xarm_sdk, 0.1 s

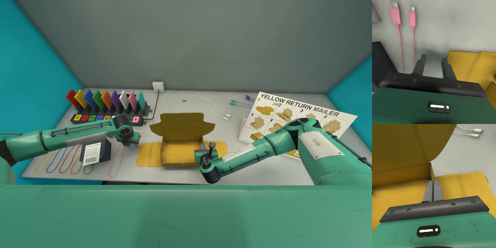R 453 -95 48, 83 3 -55, 3 -100 0, 2. L 466 311 26, -1 10 -100, -8 -99 -9, 40. Base. Head 0 55. Camera 127 1 733, 57 0 -82, 0 -100 0
right.set_servo_cartesian([453.2, -95.0, 47.8, -179.7, -56.6, 1.7])
right.set_gripper_position(16)
left.set_servo_cartesian([466.2, 311.1, 25.8, -174.6, 1.1, -4.7])
left.set_gripper_position(309)
base.move(0.0, 0.0, 0.0)
head.move(0.1, 55.1)

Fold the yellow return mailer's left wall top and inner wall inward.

right.set_servo_cartesian([454.2, -95.7, 44.1, -180.1, -57.8, 1.6])
right.set_gripper_position(0)
left.set_servo_cartesian([465.7, 311.4, 22.8, -174.6, 1.1, -4.7])
base.move(-0.1, -0.1, 0.0)
